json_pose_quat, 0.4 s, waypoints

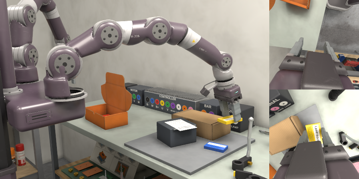R 619 -425 121, 25 -6 -97, -22 -97 1, 49. L 340 382 194, 1 1 -100, -100 2 -1, 73. Base. Camera -347 -1039 464, 61 76 -21, 77 -63 -3
{"right": {"position": [0.619, -0.425, 0.121], "rotation": [0.018, 0.986, -0.112, 0.126], "gripper": 0.049}, "left": {"position": [0.340, 0.382, 0.194], "rotation": [0.006, -0.700, 0.714, 0.001], "gripper": 0.073}, "base": [0.000, 0.000, 0.000]}

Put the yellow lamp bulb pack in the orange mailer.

{"right": {"position": [0.549, -0.301, 0.133], "rotation": [0.015, 0.988, -0.098, 0.122], "gripper": 0.044}, "left": {"position": [0.340, 0.382, 0.193]}}
